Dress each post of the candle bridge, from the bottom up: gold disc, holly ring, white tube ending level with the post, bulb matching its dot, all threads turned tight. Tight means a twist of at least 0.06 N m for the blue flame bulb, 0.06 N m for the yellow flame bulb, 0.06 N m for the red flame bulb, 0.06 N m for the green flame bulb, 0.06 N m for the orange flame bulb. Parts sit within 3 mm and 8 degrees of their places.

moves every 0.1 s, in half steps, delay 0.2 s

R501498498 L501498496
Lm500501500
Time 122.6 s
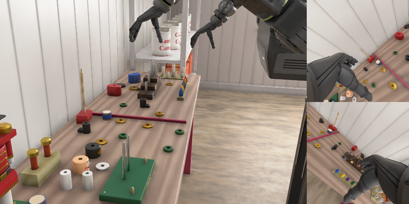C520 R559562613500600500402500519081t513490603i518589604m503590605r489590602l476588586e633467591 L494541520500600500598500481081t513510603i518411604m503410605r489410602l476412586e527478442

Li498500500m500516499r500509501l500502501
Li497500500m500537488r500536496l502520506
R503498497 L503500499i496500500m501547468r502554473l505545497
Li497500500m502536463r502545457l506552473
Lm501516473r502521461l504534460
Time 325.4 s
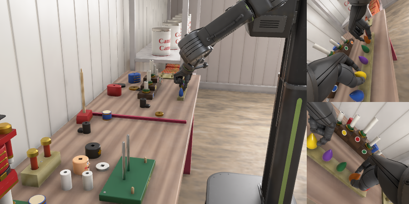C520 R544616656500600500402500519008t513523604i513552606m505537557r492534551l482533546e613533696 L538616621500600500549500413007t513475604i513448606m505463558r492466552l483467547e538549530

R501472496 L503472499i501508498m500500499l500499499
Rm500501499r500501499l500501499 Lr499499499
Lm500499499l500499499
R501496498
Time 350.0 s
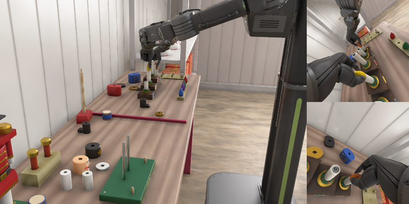C520 R503600678500600499421500561005t515527603i514552606m506538553r492536547l482535543e589530691 L495591631500600501508501400006t515473604i513447604m506462552r491464547l482465543e531531544

hold
R507500504t501510497
Lt494486495
hold
hold
R503498499500500500500 L503498499500500500500
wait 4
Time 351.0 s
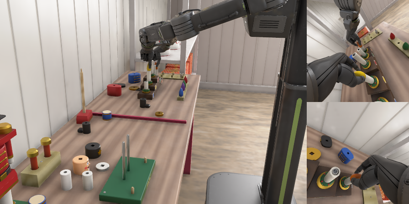C520 R503600678499600499422500563005t514527604i514551606m506538553r492536547l482535543e589530691 L496591631501600501508501400006t514473604i513448604m506462552r491464547l482465543e531531544

R503498499500500500500 L503498499500500500500
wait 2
R503498499
Rt502509497i502487495 Lt497488496i501507498
Rt501503499i501495498 Lt499495499i501503499
Rt500499500i500501500 Lt500501500i500499500
Rt500499500i499501500 Lt500501500
Rt500498500i499502500 Lt500501500i500498500
Rt500498500i499502500 Lt500501499i500497500
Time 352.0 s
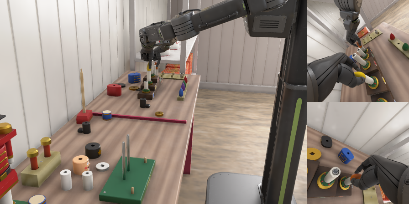C520 R503600678499600499422500562007t514526604i514553606m506538553r492536547l482535543e589530691 L496590631501600501508501400008t513476605i514448604m506462552r491464547l482465543e531531544

Rt500495500i500506499m500500501r500500501l500500501 Lt499506499i500494500m500500501r500500501l500500501
Rt500489500i500512499m500499504r500500503 Lt499511500i499490501m500501504r500502503
Rt499490501m500498506r500499503l500498504 Lt499510500m500502506r500501503l501502504
Rt499494501i499506500m500499506r500498505l500499503 Lt500505500i499494501m500501506r500501505l500501503
Rm499500505r500500503l501498503 Lm500500505r500501504
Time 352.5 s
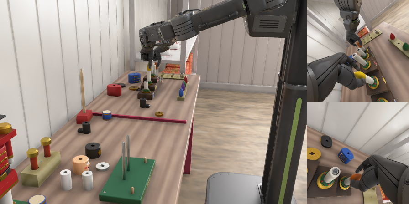C520 R503600678499600499422500563015t514521604i513559605m506538554r492536548l482535544e589530691 L496591631501600501508501400017t513481604i513442604m506462554r491464548l481465544e531531544

Rm499500504r500500503l501499503 Lm500500504r500501504l501501502
Ri500499500r500500503 Ll501501503
Rr500500502 Lr500500502
R503498499500498500500t500499500r500500502l500500501 L501498496500498500500
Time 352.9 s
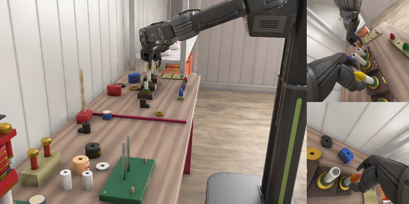C520 R503600678499600499422500563024t513514605i513565605m505537561r492535553l482532548e589530691 L496591631501600501508501400024t512486604i513436605m506464561r491466554l482467548e531531544

R504498501503482499500 L499500496499484502500m499500501l500500501
R507500504503458499500r500499501l500500501 L497500495497466503500
R507500504503422499500 L497500497497438503500m499500501
R508500502500392500500 L499498497499418502500m500500501
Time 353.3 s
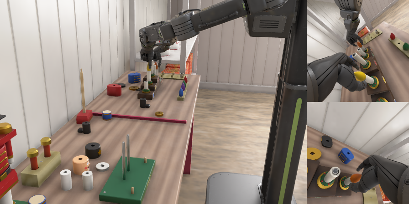C520 R503600678500600499419500559024t513514605i513565605m505536562r492534555l482532549e590529691 L495591631501600501513501401024t512486604i513436605m505464562r491466555l482467550e531531543

R504498499498384499500e506454519 L501498498502412501500
R503496499497392501500 L503496499502418501500
R497494501499408504500 L500496500502430501500m500500499
R490494499499434504500 L496498505502448501500
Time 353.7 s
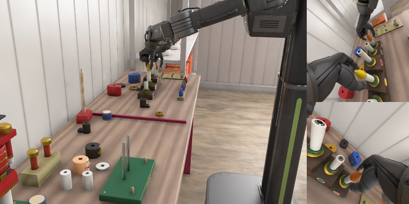C520 R505601678502600500400502506024t513514605i513565605m505536562r492534555l482532550e592523695 L495591630500600499552499415024t512486604i513436605m505464563r491466555l482467550e529530541

R483496494501458504500 L491498508502466501500
R480498489 L488500511
R483498488 L488500511
R488498492
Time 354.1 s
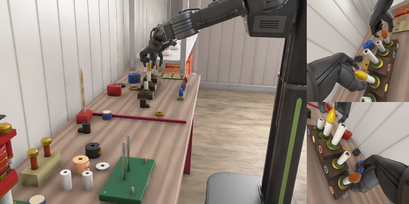C520 R503601678500600500405500470024t513514605i513565605m505536562r492534555l482532550e589522694 L494591632500600500574500433024t512486604i513436605m505464562r491466555l482467550e531531544

R494498494500498500500t500501500
Lt500498500
Rt501505499 Lt501497501
hold
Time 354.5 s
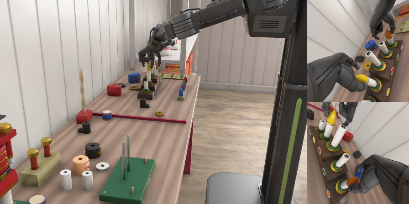C520 R501601678500600500405500468028t512510605i513565605m505536562r492534555l482532550e588523693 L493591633500600500575500434026t512488604i513436605m505464562r491466555l482467550e531531546

Rt501506499 Lt501496500
R502498494t501507500 L499498497t501495500
R501498490t500508500 L496500494
R501498485 L490500492t501494500
R499498483t501509499 L488500492t500494499
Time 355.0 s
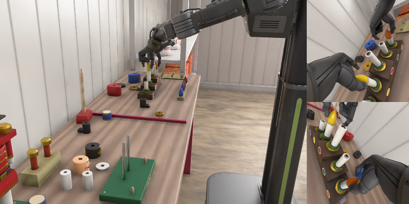C520 R501601678500600500405500468028t513510604i513565605m505536562r492534555l482532550e588523693 L493591633500600500575500434026t512488605i513436605m505464562r491466555l482467550e532531546

R495498482 L485500495t499493499
R492498480t504510499e489498494 L482500496t498492499
R487498481t506511499e483496493 L483498501t499491499
R485498482t507513499 L484498503t499489499
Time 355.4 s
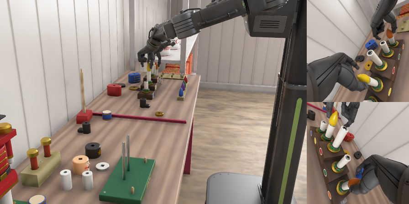C520 R501601676500600500405500468029t509509604i513565605m505536562r492534555l482532550e587523693 L491591632500600500575500434028t514490605i513436605m505464562r491466555l482467550e532531546

R501498498500500500500t508516499 L502500494t498486499
Rt509519499 L504500493t498483498
R506500502t510521499 Lt498481498
Rt509520498 Lt498483498
